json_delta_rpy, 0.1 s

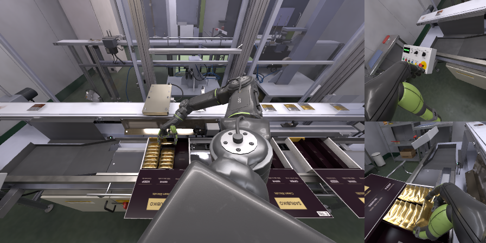R 348 -341 79, -38 57 -73, 83 56 0, 44, tips 15 7 124, 15 89 125, 6 43 69, -10 41 61, -21 40 55. L 451 252 360, 0 0 -100, -100 0 0, 96, tips 15 12 123, 21 -106 124, 4 -106 125, -13 -107 122, -28 -104 102. Base. Head -56 45. Camera 68 -69 625, 39 -58 -71, -83 -56 0

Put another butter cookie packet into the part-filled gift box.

{"right": {"grip": 0.31}, "left": {"position": {"x": -0.5, "y": 0.1, "z": 0.2}}}
